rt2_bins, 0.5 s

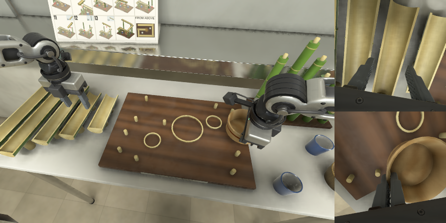R 382 -182 89, 13 -3 -99, 95 -27 13, 4. L 442 368 86, 0 0 -100, -1 -100 0, 58. Base. Head 8 52. Camera 115 10 513, 62 8 -78, 14 -99 0

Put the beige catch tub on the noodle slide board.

0 132 215 126 128 128 128 254 128 128 128 128 128 128 121 128 128 128 128 128
